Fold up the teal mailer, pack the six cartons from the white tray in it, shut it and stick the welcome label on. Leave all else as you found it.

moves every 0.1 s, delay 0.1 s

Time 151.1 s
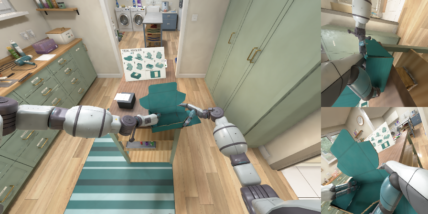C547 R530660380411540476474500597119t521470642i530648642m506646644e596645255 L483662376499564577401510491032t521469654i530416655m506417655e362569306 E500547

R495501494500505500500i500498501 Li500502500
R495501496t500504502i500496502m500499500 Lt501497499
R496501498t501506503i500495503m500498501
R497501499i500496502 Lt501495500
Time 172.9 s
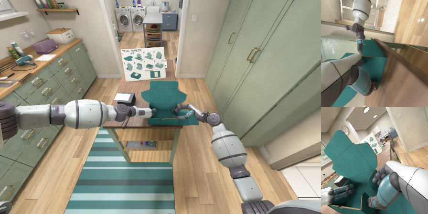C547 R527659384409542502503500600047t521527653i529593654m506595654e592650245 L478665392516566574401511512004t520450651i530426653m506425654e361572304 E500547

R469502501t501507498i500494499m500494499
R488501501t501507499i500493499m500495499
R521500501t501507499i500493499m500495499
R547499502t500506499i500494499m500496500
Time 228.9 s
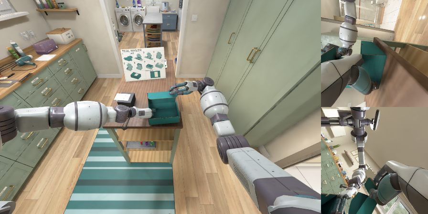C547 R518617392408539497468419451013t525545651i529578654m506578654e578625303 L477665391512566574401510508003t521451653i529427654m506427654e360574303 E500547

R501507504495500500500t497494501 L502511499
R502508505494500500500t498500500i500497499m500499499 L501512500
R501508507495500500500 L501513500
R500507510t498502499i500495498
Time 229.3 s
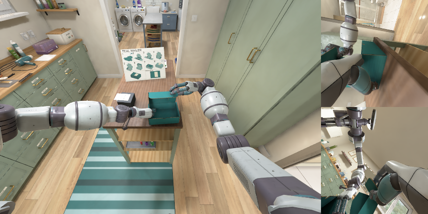C547 R519619394407538495468416457014t524545651i529580654m506578653e577624304 L477665392512566574401509507003t520451652i529427654m506427654e360574304 E500547

R498505513501499500500t499504499i500492498m500498500
R497504516503499500500t499504498i500490497m500498499
R497503517503499500500t500507498i500488497m500497499
R498503516t499506498m500497499
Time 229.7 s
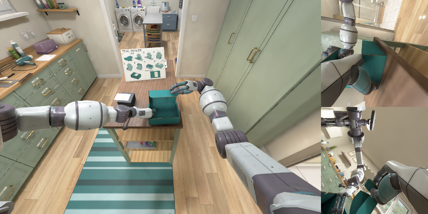C547 R519619398407537495470416454005t525551648i529578653m506575652e575619309 L477665392511566574401510507003t520451652i529427654m506426654e360573304 E500547

R498503515499500499500t499505498i500489496
R498503515497501499500e499486512
R498502515497501499500t499508498i500485496m500495500e501485511
R499503515497501499500m500495499e500486511
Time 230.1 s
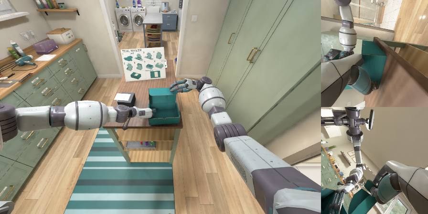C547 R519620403407537494469415457001t525553648i529577653m506573652e575614314 L477665392511566574401509507003t520451652i529427654m506426654e360574304 E500547

R499503514497501499500t499509497
R499503510i501485496m500495499
Rt498506498i501487496m500496499
Rt498504499i501489497m500497500
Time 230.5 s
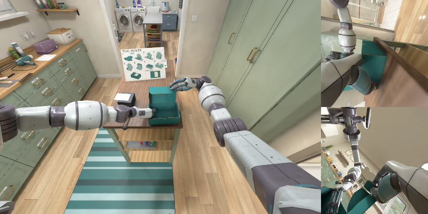C547 R519620406407537494469414459000t525552649i530575654m506571653e574611317 L477665392512566574401510507003t520451652i529427654m506426654e360574304 E500547

Rt497502500i500491498m500499500
R499503504499500499500t498501500i500494498m501500500
R499504509493503499500t499501500i500498500m500500499
R498505513487505498500t500501499i500499499
R498506515483507498500i500500499m499500500
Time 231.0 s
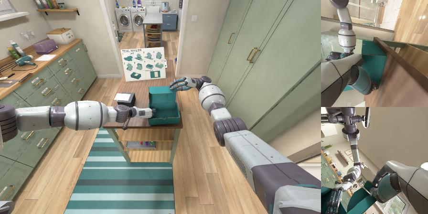C547 R519619408407537494468413463002t525551650i530576655m506571653e574611317 L477665392512566574401510507003t520451652i529427654m506426654e360574304 E500547

R498505516482507498500m500499500
R498506517482508499500t500499500i500499500m500499500
R497505517483508499500t500497500i499500500m500500499
R497506516483508498500t499496500i500501500m500501499
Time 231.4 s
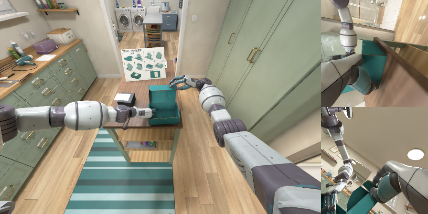C547 R519620414407537494464407491003t526552650i530578655m505573654e574612316 L477665392512566574401510507004t520451652i529427654m506426654e360574303 E500547

R497506516483508498500i500500499
R498508517482508498500t499495501i500500499m500502500
R498510517482508499500t498495501
R498511518482508499500t498494501
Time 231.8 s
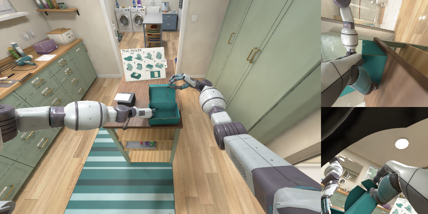C547 R518621420407537494462409517008t526549649i530581654m505575653e574615314 L477665392512566574401510508004t520451652i529427654m506426654e360574303 E500547

R497513517482508499500t498492501i501500500m500503500
R497513517483508498500t496488503m500504501e505506493
R498513517483508498500t495485504i500501500m500505501
R498513518482508498500t494485504
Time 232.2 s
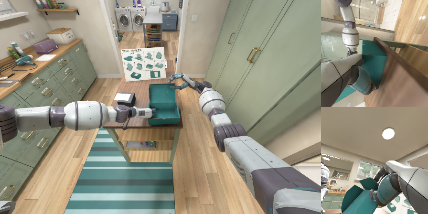C547 R518625426407537494464417543019t524541651i530583654m505578653e576616312 L477665392512566574401510508004t520451652i529427654m506426654e360574303 E500547

R498513515483508499500t494484503i500503500m500505501
R498508506491505499500t494486501
R499502496499502499500t494489500i500502500
R500497491503500500500t495489500i500503500m501504500
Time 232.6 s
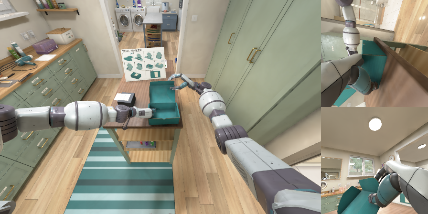C547 R518627429407537495467426559036t522528654i530586655m505583655e577619309 L477665392513566574401510508004t520451652i529427654m506426654e360574303 E500547

R500497490503499500500t495492500m501503500
R499497490503498500500t496492500i500505500m500505500
R499497490503498500500
R499498490503499501500t498494499i500505500m500505500
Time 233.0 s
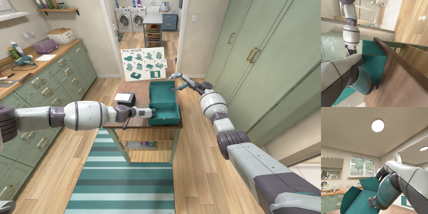C547 R518624425408538495466424555049t519521654i530592655m506588655e579622305 L477665392513566574401510508004t520451652i529427654m506426654e360574303 E500547

R499497490503499501500t499496499i500504500
R500497490503499500500t500496499i500505500m500504500
R501497490i500505500m500504500
R504498491497501500500t500498500
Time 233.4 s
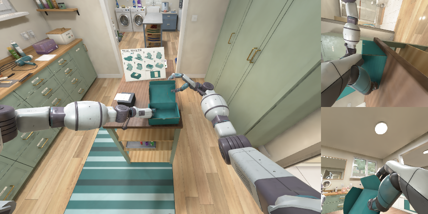C547 R518621420408538496465421551058t519516653i530598655m506593655e581625301 L477665392513566574401510508004t520451652i529427654m506426654e360574303 E500547

R508500492491503500500m500503500e517508483
R512502493486505500500t501501500i500499500e522509479
R515503493484506500500t502503500i500499500e524508477
R518506494484506500500t502507500i500497500m500499500
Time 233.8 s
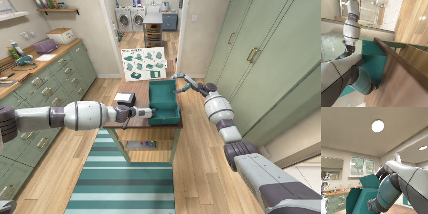C547 R522621416408538495468429563062t520516653i530600655m506596655e589629293 L477665392513566574401511509004t520451652i529427654m506426654e360574303 E500547

R523505497484506499500t501511499i500494499m500496499
R534507502486506499500t501515499i500491499m500495499
R541508505488505499500t500499500i500499500m500501500
R530506505493503500500i500501501
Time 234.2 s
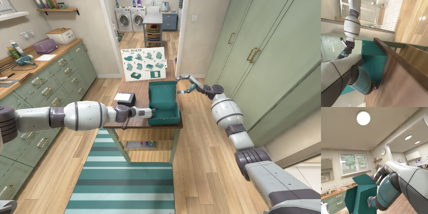C547 R534622414408538495473445579044t522528652i530593654m506592654e600628287 L477665392514566574401511509004t520451652i529427654m506426654e360575303 E500547

hold
R500503502
hold
hold
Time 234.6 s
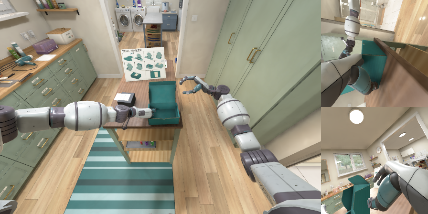C547 R539623415407537495475448581054t521521653i530596655m506596654e601627287 L477665392514566574401511509003t520450652i529427654m506426654e360575302 E500547

R500503502
R500504502
R499504503
hold
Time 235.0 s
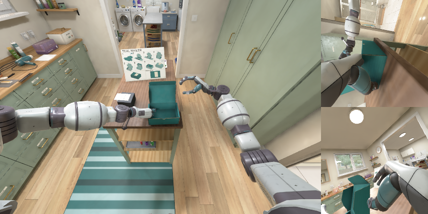C547 R539623415407537495475448581054t521521653i530595655m506596654e601627287 L477665392514566574401511509004t520451652i529427654m506426654e360575302 E500547

hold
hold
R505507491506499496500t500502501i500498500m500498500
R509511481512497492500t500504500i500497499m500499500
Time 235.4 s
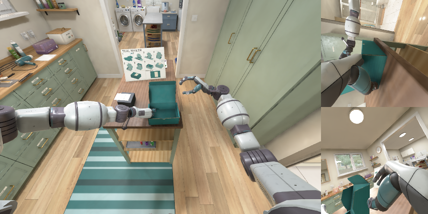C547 R539623415408538495474447581054t521521653i530595655m506596654e601628286 L477665392514566574401511509003t520451652i529427654m506426654e360575302 E500547

R511514475515496490500t500502500i500498500m500499500e515505481
R510512476516495490500t500504500i500496500m500496500
R511513476516495490500i500498500m500499500
R509512477516495491500t500510499i500494499m500497499
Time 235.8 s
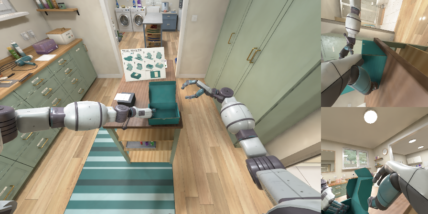C547 R543628406413550500463437568049t522524653i530593655m506594654e606629280 L477665392514566574401511509004t520451652i529427654m506426654e360575303 E500547

R507512478515495490500t500501500i500497500m500498500
R504511480515495490500i500499500m500499500
R500508483515495489500t500503500i500497500m500498500
R495508484514495489500t500500501i500499500m500499500
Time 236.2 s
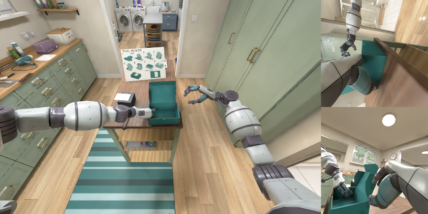C547 R547633396422561508450429550041t521528653i530588654m506591654e610631272 L477665392514566574401511509004t520451652i529427654m506426654e360575302 E500547

R492507486514495489500t500499500i500501500m500500501
R491508486514495489500t500503499i500498500m500498500e509499490
R491506486514495488500t500501500i500499500m500499500e510498490
R492506487514495488500m500496500e509499490
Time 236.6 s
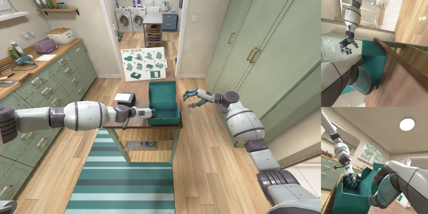C547 R544636389433572519434431529038t522530653i530587654m506589655e614632266 L477665392514566574401511509003t520451652i529427654m506426654e360575302 E500547

R491507487514495489500t500502500i500499500m500499500
R491507487514495489500t500501500m500499500
R491506487514495488500i500501500m500499500
R491507488513496488500t500504500i500498500m500498500
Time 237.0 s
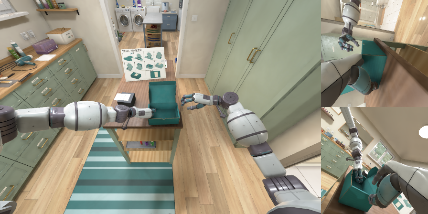C547 R541638383445577531421439510035t522531653i530585654m506588654e617632261 L477665391514566574401511509003t520451652i529427654m506426654e360574302 E500547

R490507491513496488500t500499500i500500501
R488505495513497487500t500499500i500499500
R487506497513497486500m500499500
R486506499512497486500
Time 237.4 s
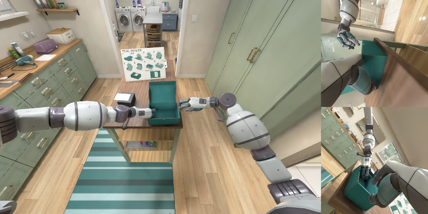C547 R537640380458579544411455496034t522531653i530585655m506586654e619631258 L477665391514566574401511509003t520451652i529427654m506426654e360574302 E500547

R486506500512497486500
R486506501512498486500t500501500i500499500m500499500
R487509503512498487500t500503500
R489515508511498489500t500501500m500499500
